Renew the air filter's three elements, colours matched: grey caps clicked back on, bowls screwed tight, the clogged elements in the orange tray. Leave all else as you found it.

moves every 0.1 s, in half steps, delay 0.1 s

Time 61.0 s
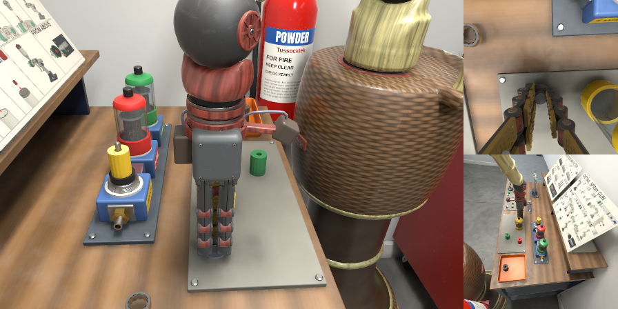C532 R491588335500600500492500600016e533438388

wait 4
R502494502
hold
hold
hold
R501484504
R499466504
R495436505
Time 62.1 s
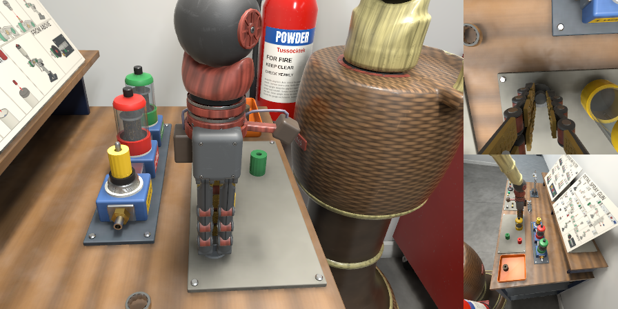C532 R491587335500600500492500600016e534437389

R488416510
R469402520
R453406532
R436414539
R425426546
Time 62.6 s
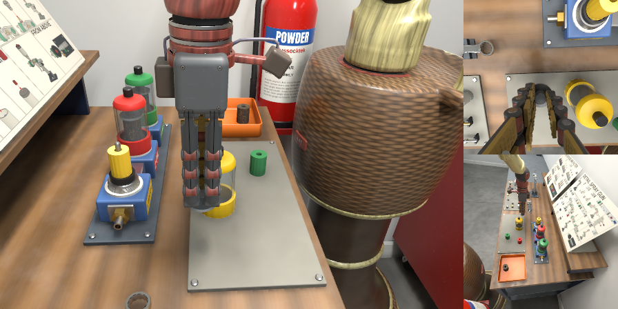C532 R485567339500600499492501600016e537427399

R414440550
R412454554
R415476555
R425494548
R447506535502500502500
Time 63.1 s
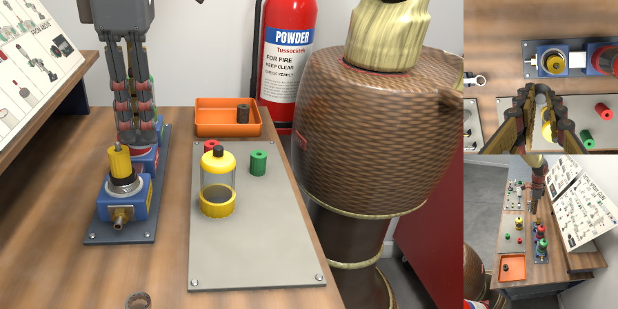C532 R464554351501600499492501600016e531425407

R467506522
R488504510
R499500506
hold
hold
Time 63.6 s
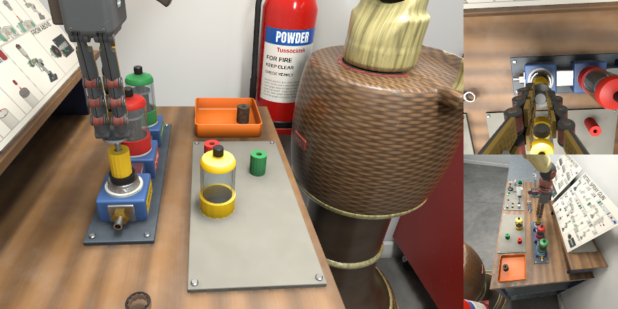C532 R456556356500600500492500600016e526427408

R499500504
R500504502
R502510502
R504514503
R504516503
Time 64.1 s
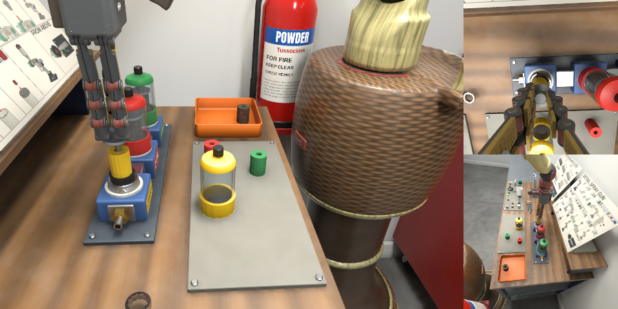C532 R455557356500600500492500600016e526428408

R502516502
R501514504
R501512504
R502512502
R502514502
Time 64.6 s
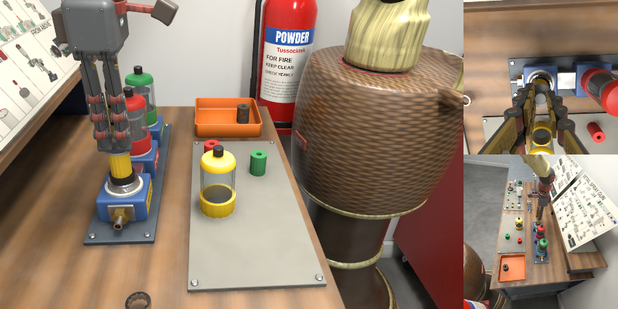C532 R455561356500600500492500600016e524429407

R502516502
hold
hold
R502504502
R501494504
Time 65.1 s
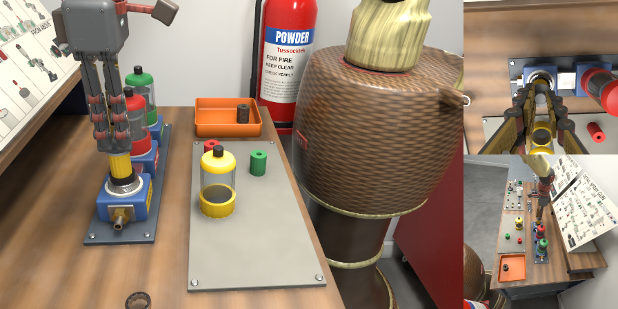C532 R455561356500600500492500600016e524430406

R501492504
hold
hold
R502492502498500500516
hold
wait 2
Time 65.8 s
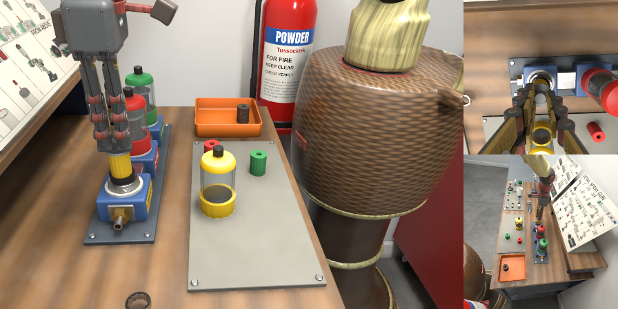C532 R455561356500600500492500600016e524429407

hold
hold
R503498505500500500500
hold
hold
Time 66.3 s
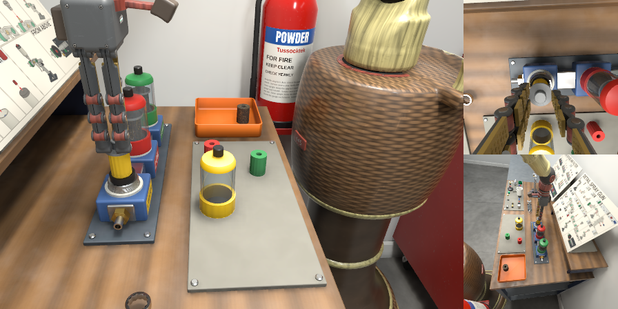C532 R455560356500600500492500600032e525429407

hold
R502484502500486500535
R504470503500472500500
R510462503500464500500
R525466506500464500500
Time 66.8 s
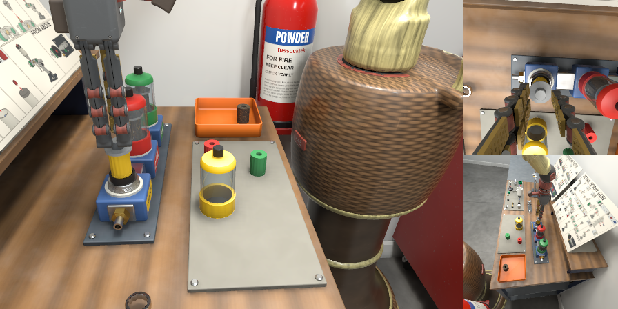C532 R456557356500600500479500598032e526428407

R550476505500464502500
R578490505500464500500
R598504506500464500500
R606514507500464500500
R602520508500464500500
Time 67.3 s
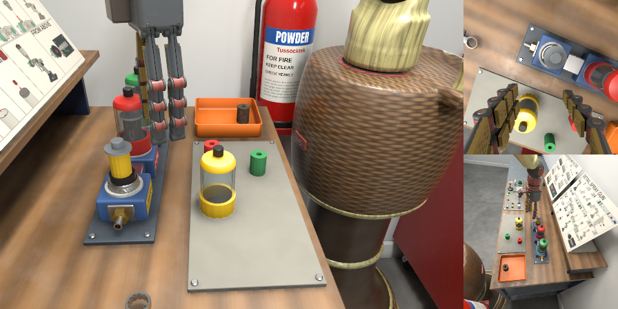C532 R473555357499600500448500586067e536421411

R590520507500464498500
R566514505500466498500
R542508504500468498500
R522502503500480498500
R508498503500492498500
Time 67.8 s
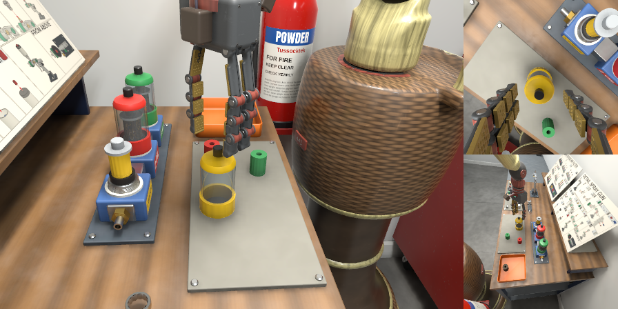C532 R491559358500600500424500565067e546418412

hold
hold
R501508504
R501520504
R502542502
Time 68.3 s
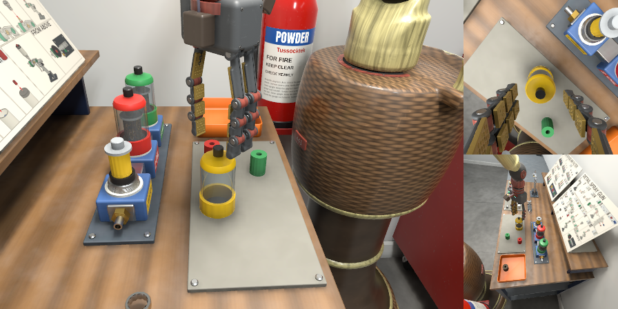C532 R491561358500600500424500565067e545418412

R500556502
R502558502
R502550502
R502534502
R501522504
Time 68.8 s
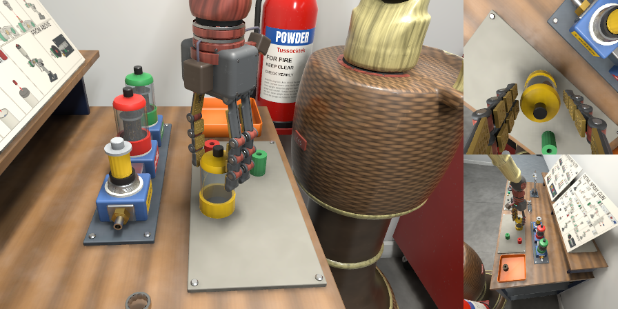C532 R491575358501600500424500565067e539424406

hold
hold
R502496502
R502498502500500502474
hold
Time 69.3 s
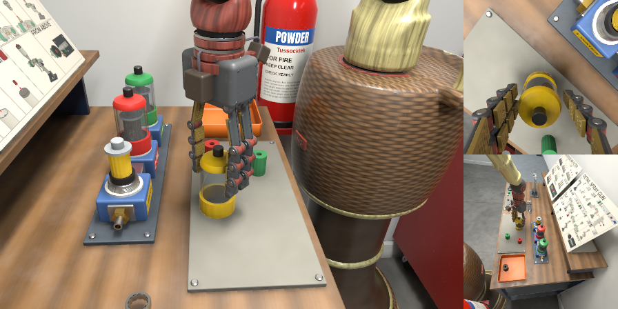C532 R491577358500600500424500565067e538426405

hold
hold
hold
R502496502
hold
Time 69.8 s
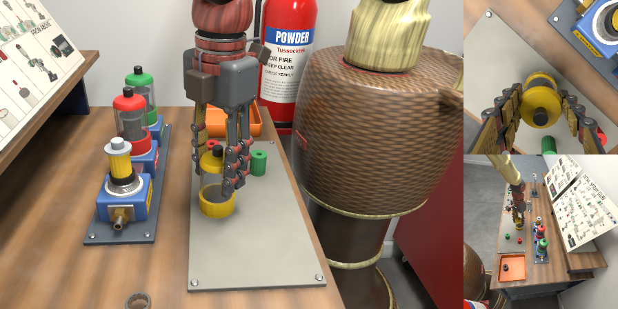C532 R491577358500600500424500565053e538426405

hold
hold
hold
R502482502500488500500
R502466502500474498500
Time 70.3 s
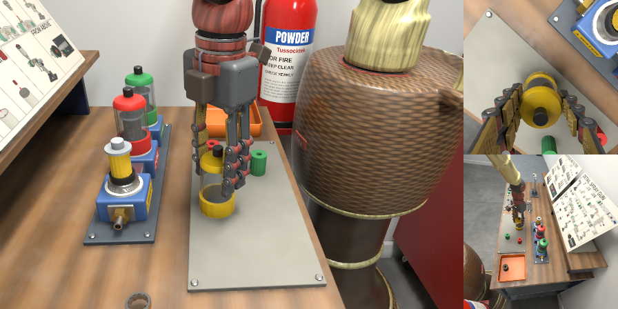C532 R491577358500600500424500564052e538426405

R498438502498468500500
R492418503500470500500
R476402501500470500500
R462400501500470500500
R442404498500470500500
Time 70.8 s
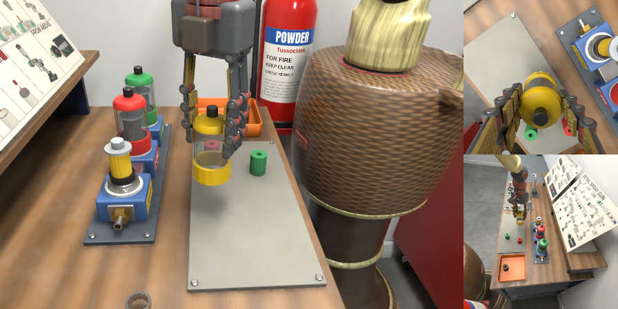C532 R488558358500600499409500541052e544419412

R428414498502468500500
R414432496502468500500
R406450497500470500500
R408474497500470500500
R417494498500470502500
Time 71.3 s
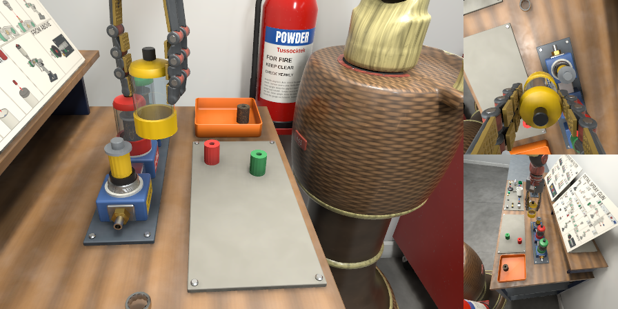C532 R467541356501600500401501514052e539418414

R439508499499470504500
R465510501499472504500
R488504502500482502500
hold
R502496502
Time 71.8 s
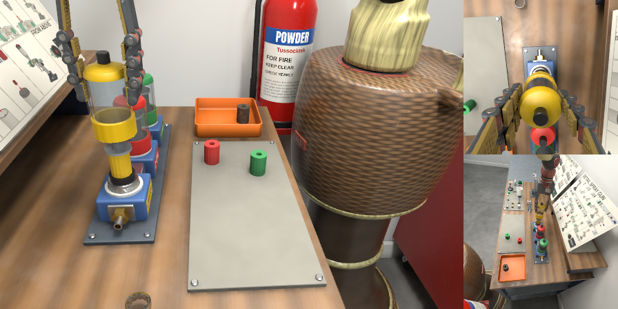C532 R455543356501600500400501492052e530423411

R502498502500500502500
R500498502
hold
R502496502
R504502503
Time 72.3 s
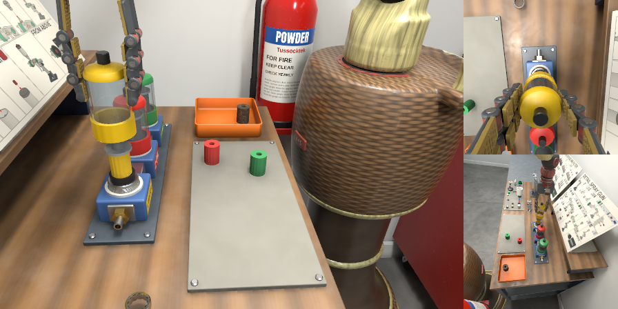C532 R455543356500600500400500492052e530423411

R504512503
R502530502
R502544502
R501554504
R501552504
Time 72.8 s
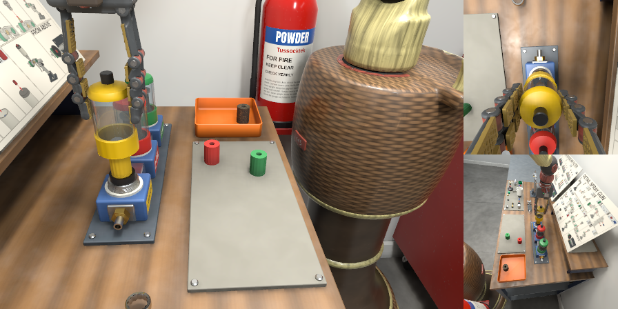C532 R455551356500600500400500492052e528425409

R501546504
R502538502
R502526502
R502516502
R502510502
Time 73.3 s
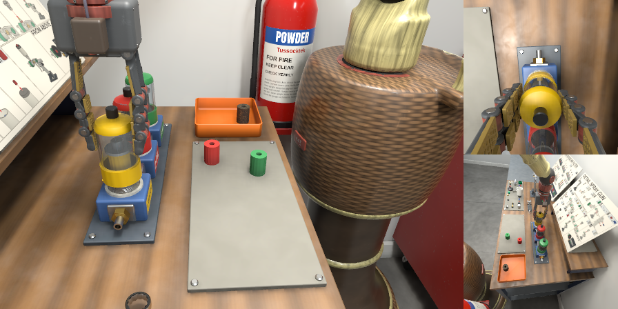C532 R455562356500600500400500492052e524430406

R502510502
hold
hold
R502498502
hold
R502498502500508500500
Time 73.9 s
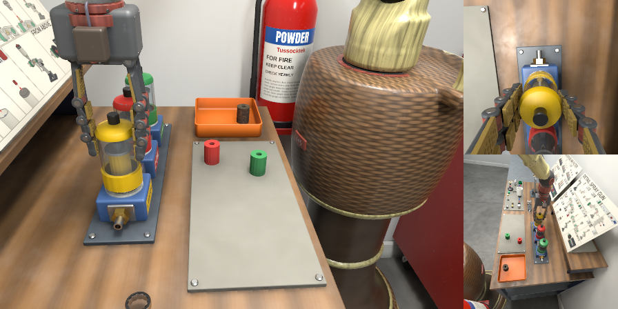C532 R455564356500600500400500492052e523431406

R502498502500546500500
R501498504498586500500
R501498504498608500500
R501498504498614500500
R502498502500614498500
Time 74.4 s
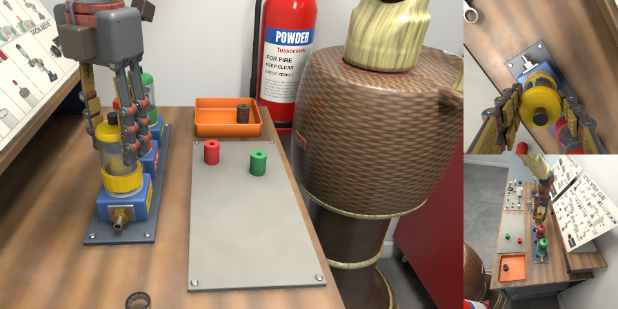C532 R455564356500600500414500552052e524431406

R502498502498614498500
R502498502498614500500
R502498502498614500500
R504498503498614500500
R504498503498614500500
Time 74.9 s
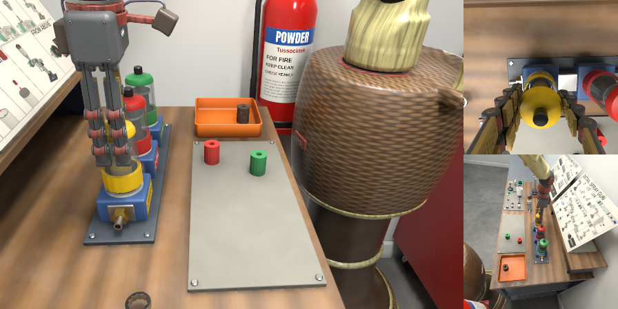C532 R455564356500600501511499599052e523431406

R504498503498612500500
R504498503498612500500
R504498501498614500500
R502498500498614500500
R502498500498614502500
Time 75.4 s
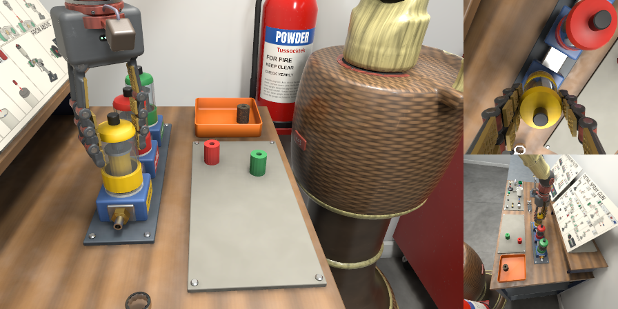C532 R455564356500600501586499551052e523431406

R502498500498614502500
R502498500498614502500
R502498500498606502510
R502498500498568502508
R502498500498526502500
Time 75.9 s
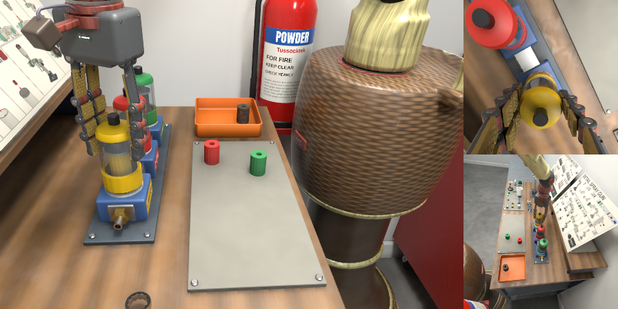C532 R456564356501600500591500458052e523431406

Re489502490
hold
R501496504500500500500
R501496504500492500500
R501496504500454500500
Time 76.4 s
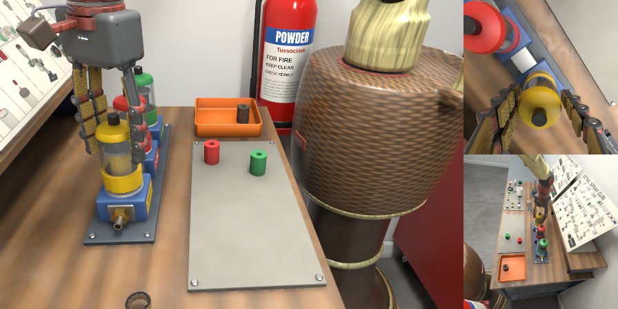C532 R456565356500600500589500454060e523431406

R502496502500412500500
R502496502500390502500
R502496502500386502500
R501496504500386500500
R499496504500386500500
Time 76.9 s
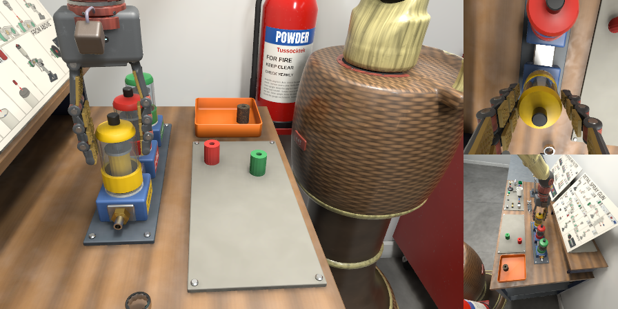C532 R456565356500600500594500534060e524431406

R499496504500386500500
R502496502500386502500
R502496502500386502500
R501496504500386502500
R499496504502386500500
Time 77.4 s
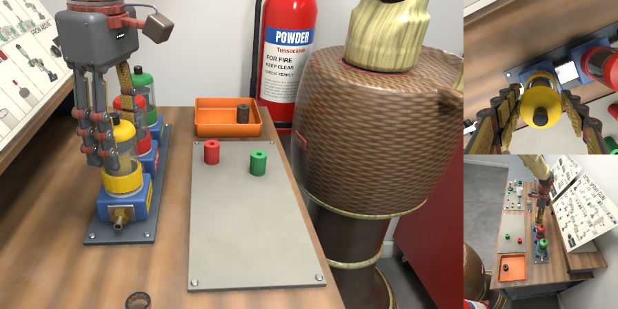C532 R456564356500600499508501600060e523431406

R500496502502386500500
R500498500500386500500
R502496502500388502500
R501496504500388502500
R502496502500386500500
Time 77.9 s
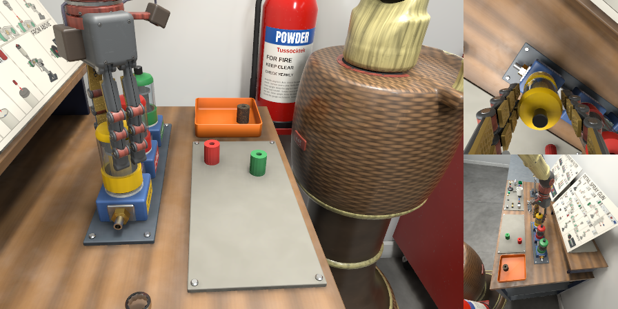C532 R455565356500600500425500567060e523431406

R502498502500386500500
R502496500500386502500
R502496500500386502500
R502496502500386502500
R502496502500386500500
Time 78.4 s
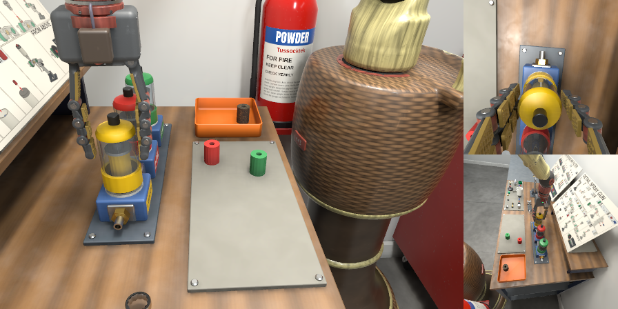C532 R455565355500600500405500470060e523431406

R502496502500386500500
R502496502500386502500
R502496502500386502500
R504496503500386502500
R504498503500394502500
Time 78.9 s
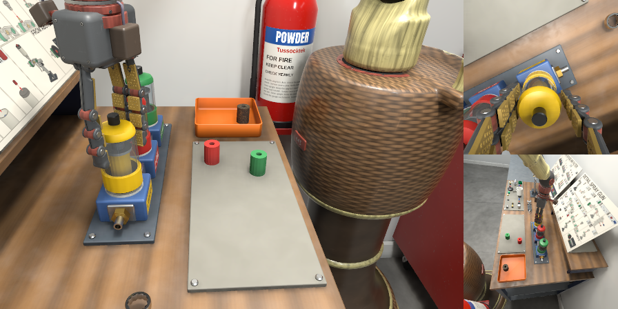C532 R455564355500600500477500403060e523431406

R502498502500432500500
R502496502500474500500
hold
R501496504500502500481
hold
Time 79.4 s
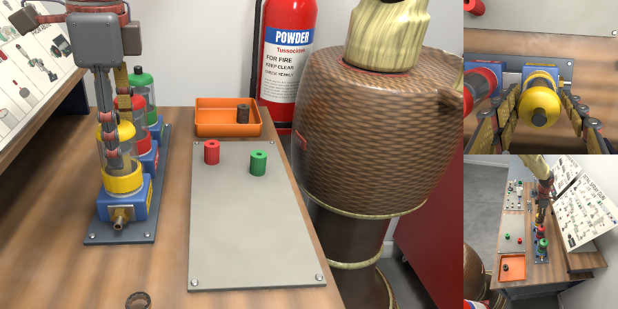C532 R456565355500600500518500402060e523431406

R502496502500500500500
hold
R502496502
hold
hold
hold
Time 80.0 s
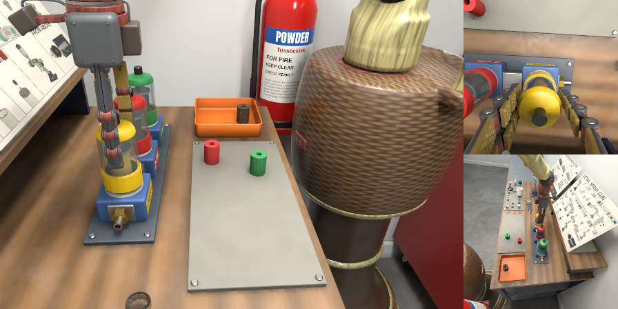C532 R455565356500600500518500402054e523431406

hold
hold
hold
hold
R502496500500546500500
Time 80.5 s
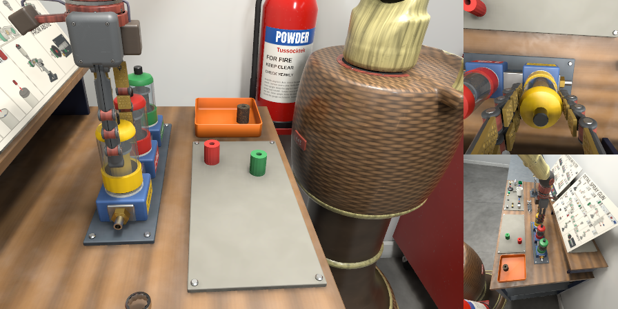C532 R455564356500600500518500402052e523431406

R502496500500592500500
R500496500500614500500
R500496502498614500500
R500496502498616500500
R500496502498616500500
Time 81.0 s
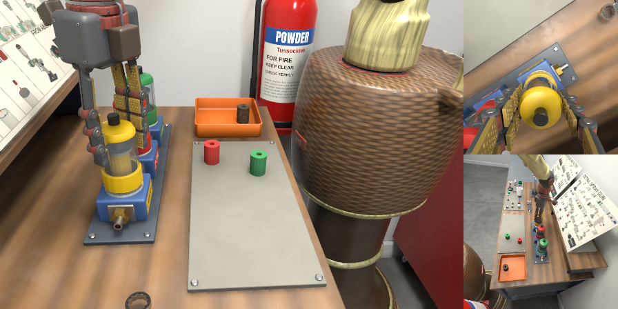C532 R455565356500600500448500414052e523431406

R500496502498614500500
R500496502498614500500
R500496502498614500500
R500496502498616500500
R500496502498616500500
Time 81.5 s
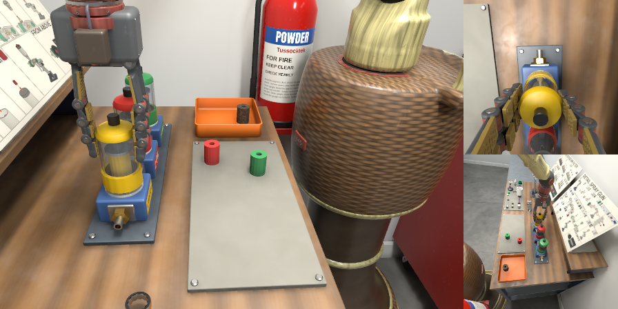C532 R455565356500600500400500501052e523431406

R502496502498614500500
R502496502498614500500
R502496502498614500500
R502496502498614500500
R502496502498614500500
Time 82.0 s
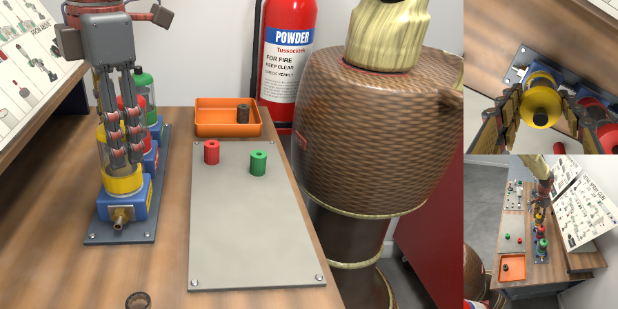C532 R455565356500600501450500587052e523431406

R502496502498614500500
R502496502498614500500
R502496502498614500500
R502496502498614500500
R502496502498614502500
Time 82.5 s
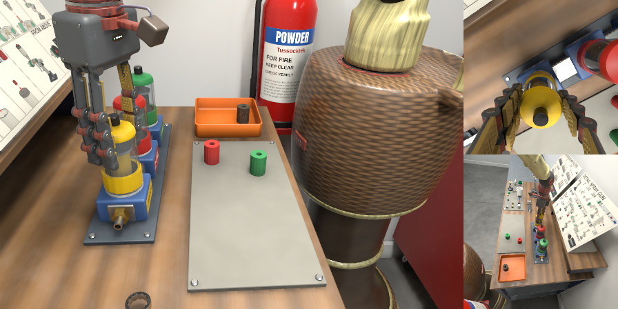C532 R456565356501600501557499582052e523432405

R502496502498614502500
R502496502498614502500
R502496502498614502500
R502496502498614502500
R502496500498606502510
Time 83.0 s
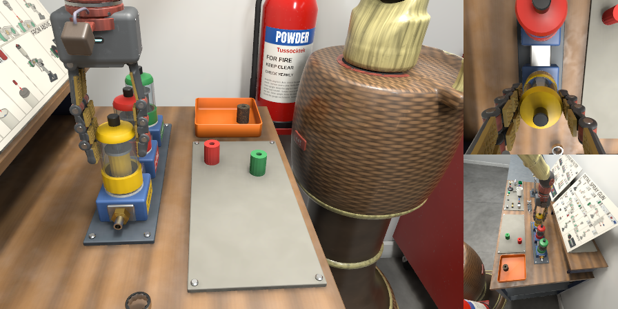C532 R456565356501600500600499503052e523432406

R502496500500568502508
R502496500500526500500
hold
hold
hold
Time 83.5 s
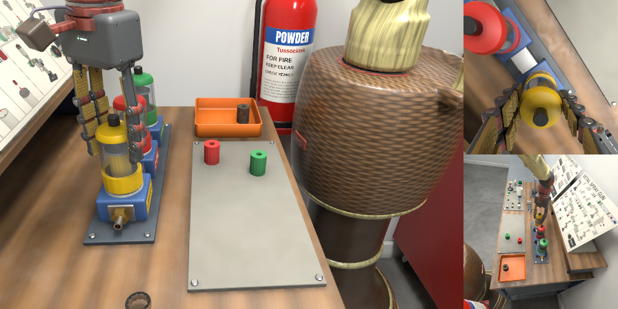C532 R455565356500600500588500453054e523432406

R501496504500500500500
hold
R501496504500492500500
R502498502500454502500
R502498502500412502500
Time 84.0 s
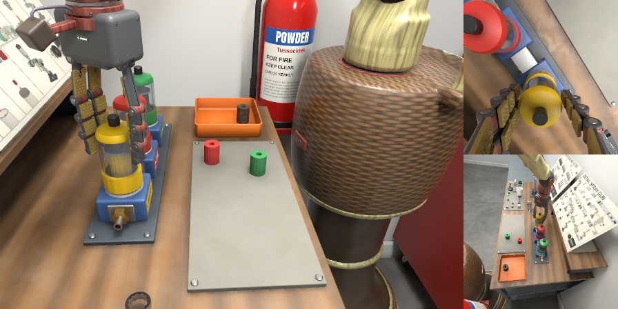C532 R456565356500600500589500455060e523432406

R503496505500390500500
R501496504500386500500
R501496504500386500500
R502496502500386500500
R502496502500386500500
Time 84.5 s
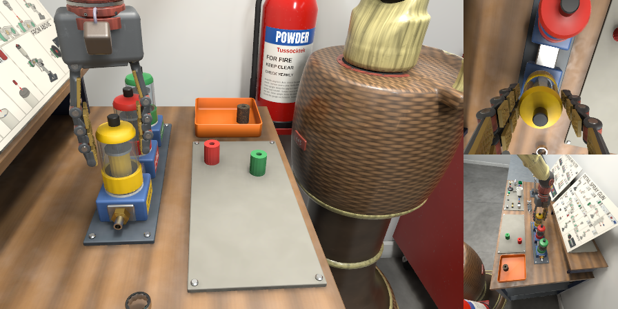C532 R456565356500600500590500544060e524431406

R499496504500386502500
R499496504500386502500
R501496504500386500500
R502498502502386500500
R502498502500386502500
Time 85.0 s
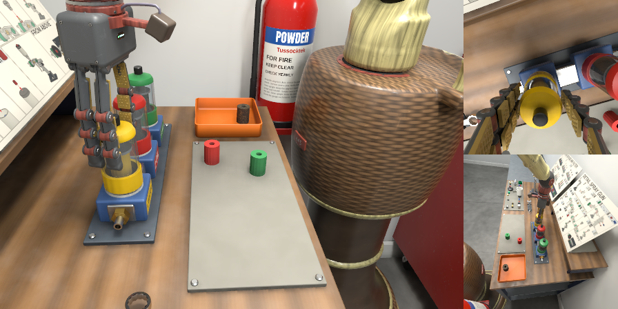C532 R455565356500600500508500600060e523432406

R502496502500386502500
R502496502500388500500
R500496502502388500500
R500498502500386500500
R502496502500386502500
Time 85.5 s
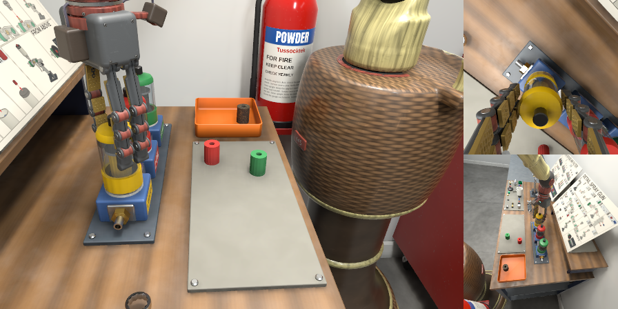C532 R455565356500600500419500559060e523432406

R502496502500386502500
R502496502500386502500
R502496502500386500500
R502496502500386500500
R502496500500386502500
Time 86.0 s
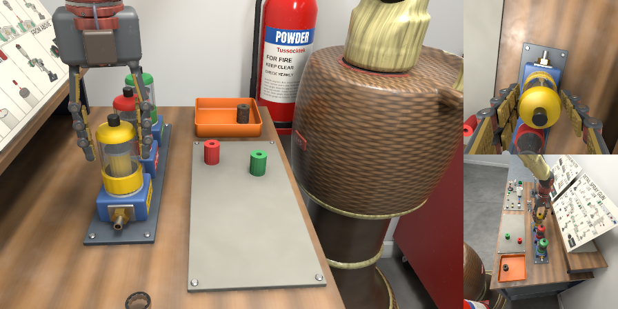C532 R455565356500600500408500460060e523432406

R504498501500386502500
R504496503500386502500
R503496505500386500500
R501496504500394500500
R502496502500432500500
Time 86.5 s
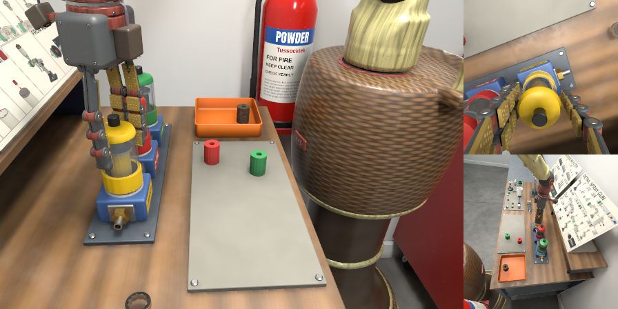C532 R456565356500600500488500401060e524432406

hold
hold
R502496502500500502481
Re488500488
hold
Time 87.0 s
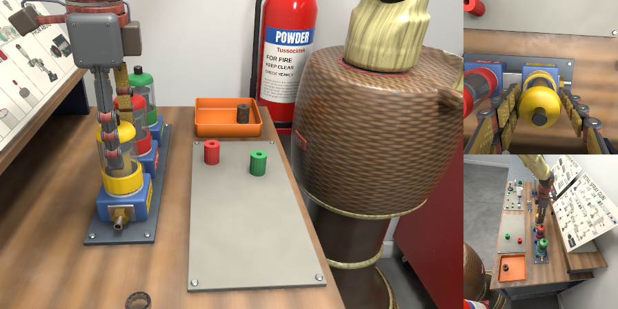C532 R455565355500600500518500402060e524432406

hold
hold
hold
hold
hold
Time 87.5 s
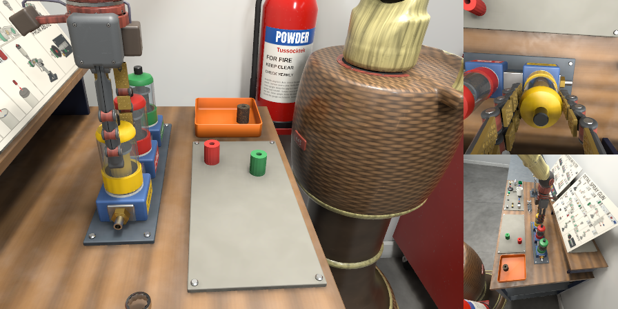C532 R455565356500600500518500402053e523431406

hold
hold
R502496500498546500500
R502498500498592500500
R500498500498614498500
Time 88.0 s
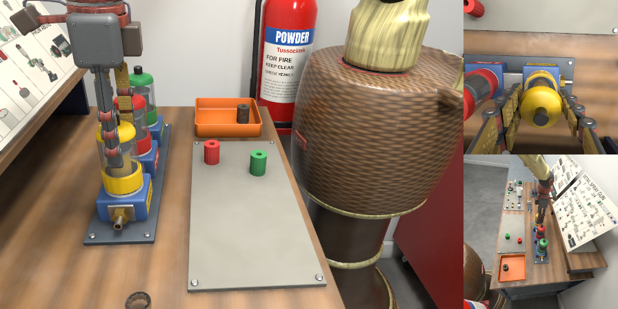C532 R455565356500600500507500400052e523431405

R500498500498616498500
R500498500498616500500
R500496500498616500500
R500496502498616500500
R500496502498616500500
